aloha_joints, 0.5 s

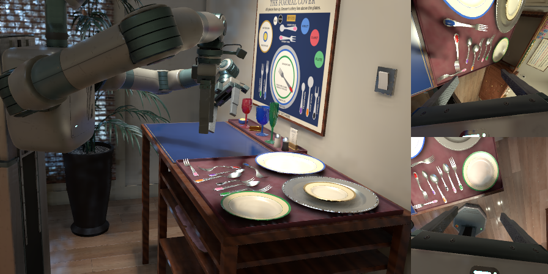R joints 114 29 -93 110 -68 91 -99, 516 -86 264, 0 0 -100, 0 -100 0, 128. L joints 57 68 -46 103 124 -80 66, 535 303 186, -1 -76 -65, 58 -54 62, 128. Torso joints 655. Base. Camera 625 -1240 532, -9 96 -26, 99 11 4
[0.999, 1.190, -0.797, 1.802, 2.164, -1.397, 1.156, 1.00, 1.985, 0.497, -1.621, 1.921, -1.181, 1.587, -1.723, 1.00, 0.655, 0.000, 0.000, 0.000]

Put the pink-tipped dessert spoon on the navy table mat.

[1.305, 0.897, -1.094, 1.738, 1.985, -1.478, 1.371, 1.00, 1.985, 0.497, -1.620, 1.922, -1.180, 1.587, -1.722, 1.00, 0.655, 0.000, 0.000, 0.000]
